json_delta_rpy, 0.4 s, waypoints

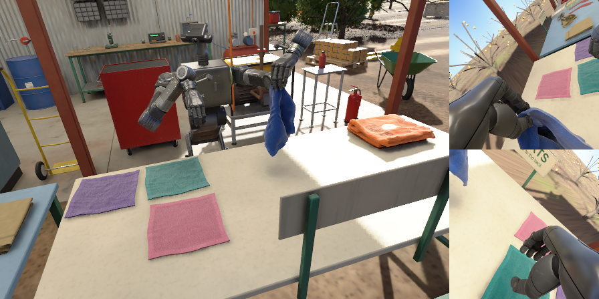R 498 -113 1043, 3 0 -100, 99 10 3, 44, tips 15 17 124, 21 76 125, 4 76 125, -13 77 122, -27 79 109. L 642 187 1200, 16 -26 -95, -51 80 -31, 0, tips 13 -35 125, 21 -50 125, 4 -52 126, -13 -47 122, -28 -49 109. Base. Camera 1645 -258 1516, -86 19 -48, 24 97 -6

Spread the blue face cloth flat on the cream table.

{"right": {"position": {"x": -0.1, "y": 0.3, "z": 0.2}, "rotation": {"roll": 0.1, "pitch": -0.2, "yaw": 0.0}, "thumb": {"thumb_x": -0.4, "thumb_y": -0.3, "thumb_z": 0.3}, "index": {"index_x": 0.1, "index_y": 0.2, "index_z": -0.4}, "middle": {"middle_x": 0.1, "middle_y": 0.6, "middle_z": 0.4}, "ring": {"ring_x": -0.1, "ring_y": 0.5, "ring_z": -0.5}, "little": {"little_x": 0.1, "little_y": 0.1, "little_z": 0.0}}, "left": {"position": {"x": 0.0, "y": 0.5, "z": 0.3}, "rotation": {"roll": 0.1, "pitch": 0.0, "yaw": 0.0}, "grip": 0.00, "thumb": {"thumb_x": 8.2, "thumb_y": -45.3, "thumb_z": -26.4}, "index": {"index_x": -3.1, "index_y": 25.4, "index_z": -13.5}, "middle": {"middle_x": 0.9, "middle_y": 14.9, "middle_z": -8.1}, "ring": {"ring_x": 0.0, "ring_y": -0.6, "ring_z": -0.1}, "little": {"little_x": 0.1, "little_y": 0.1, "little_z": -0.1}}, "base": {"forward": -14.5, "left": 29.5, "turn_left": 1.4}}
